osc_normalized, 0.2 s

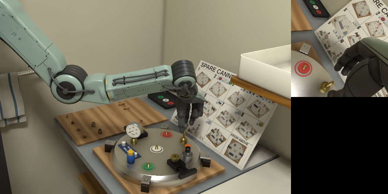R 269 -609 135, 0 0 -100, 95 -31 0, 45, tips 20 25 149, 30 88 150, 8 90 150, -13 49 79. Base. Camera -766 -605 696, 90 13 -41, 15 -99 3

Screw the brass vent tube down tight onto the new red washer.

[0.000, -0.002, 0.003, 0.000, 0.000, 0.000, 0.38, 0.000, 0.013, 0.000, 0.000, -0.007, 0.000, 0.000, -0.008, 0.000, 0.000, 0.000, 0.000, 0.000, 0.000, 0.000]
